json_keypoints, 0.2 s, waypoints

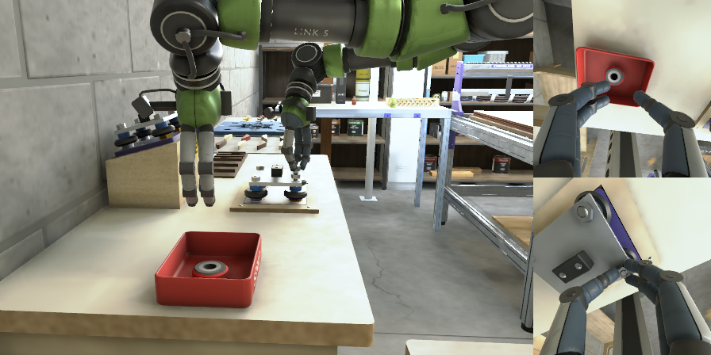R 577 -92 68, -1 0 -100, -14 -99 1, 6, tips 0 -12 144, 12 11 145, -12 11 146. L 563 366 125, 0 0 -100, 38 -93 0, 32, tips 0 25 145, 12 -25 146, -12 -25 147. Base. Camera 259 896 291, 36 -90 -24, -93 -37 0
{"right": {"points": [578.6, -91.2, 187.7, 578.8, -78.7, 67.6, 575.1, -104.6, 67.8], "thumb": [0.0, -12.4, 144.0], "index": [11.5, 11.0, 145.3], "middle": [-11.5, 10.8, 145.9]}, "left": {"points": [562.5, 366.6, 245.2, 572.4, 341.8, 125.3, 552.8, 390.4, 125.1], "thumb": [0.0, 24.8, 144.9], "index": [11.5, -24.5, 146.5], "middle": [-11.5, -24.8, 146.5]}, "base": [0.0, 0.0, 0.000]}

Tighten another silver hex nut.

{"right": {"points": [578.2, -91.9, 188.9, 584.3, -85.0, 68.9, 570.7, -99.7, 69.0], "thumb": [0.0, 0.4, 138.1], "index": [11.5, 2.3, 141.6], "middle": [-11.5, 0.2, 141.9]}, "left": {"points": [562.5, 366.9, 245.2, 572.3, 342.1, 125.3, 552.6, 390.7, 125.1], "thumb": [0.0, 24.9, 144.9], "index": [11.5, -25.0, 146.4], "middle": [-11.5, -24.6, 146.5]}}
